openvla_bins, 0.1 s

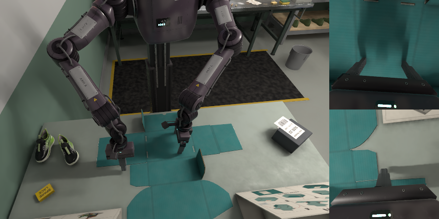R -177 253 852, 5 87 49, -99 9 -6, 0. L 65 157 957, -14 67 73, -11 -75 66, 104. Base. Camera 839, -1 -66 -75

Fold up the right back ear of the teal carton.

128 129 128 128 128 128 0 128 128 128 128 128 128 242 128 128 128
